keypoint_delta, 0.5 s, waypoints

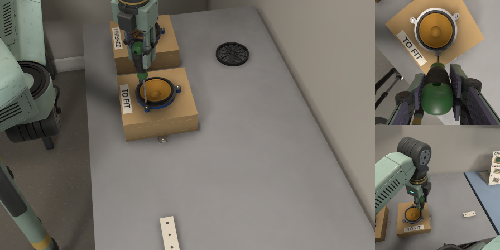R -108 612 723, 0 100 0, 91 0 -41, 31. Base. Camera 873, 0 77 64, 100 0 0

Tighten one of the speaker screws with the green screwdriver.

R499506499508500475491499524 B500500500
